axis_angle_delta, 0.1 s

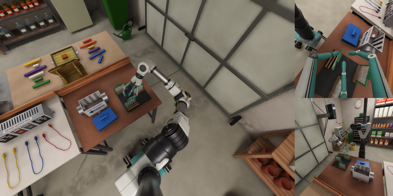R 491 -226 996, 4 59 -81, 100 -7 0, 36, tips 0 -24 200, 21 12 200, -21 12 200. Camera 42 -50 1890, 34 -28 -90, -65 -76 0

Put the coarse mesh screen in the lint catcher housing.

position: 0.0 0.1 -0.7; rotation: -0.84 0.07 0.54 0.2; gripper: 3.6; thumb: 0.0 0.0 0.0; index: 0.0 0.0 0.0; middle: 0.0 0.0 0.0
